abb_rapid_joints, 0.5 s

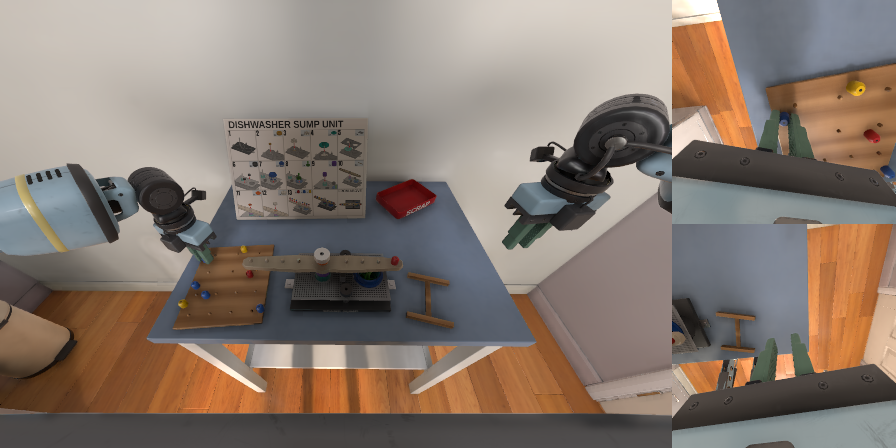R joints 132 65 -103 112 -81 91 -140, 448 -342 162, 0 0 -100, 11 -99 0, 21. L joints 115 55 -105 97 89 -76 22, 510 332 24, 0 0 -100, -34 -94 0, 14. Torso joints 436. Base. Head 0 46. Camera 178 0 488, 69 0 -72, 0 -100 0
T_ROB_R: MoveAbsJ [132.3,65.3,-102.6,112.0,-80.9,91.5,-140.3], vmax, fine, tool0;
T_ROB_R: g_MoveTo 20.6;
T_ROB_L: MoveAbsJ [114.6,55.2,-105.1,96.8,89.3,-76.0,21.7], vmax, fine, tool0;
T_ROB_L: g_MoveTo 14.1;
Set_torso [435.7];
Set_base [0.0,0.0,0.0];
Set_head [0.0,46.0];

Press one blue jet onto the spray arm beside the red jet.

T_ROB_R: MoveAbsJ [132.2,65.3,-102.7,112.0,-80.9,91.4,-140.4], vmax, fine, tool0;
T_ROB_L: MoveAbsJ [119.5,50.5,-102.9,102.4,92.5,-81.4,31.4], vmax, fine, tool0;
T_ROB_L: g_MoveTo 8.1;
Set_base [0.0,-0.1,0.0];
Set_head [0.0,45.9];
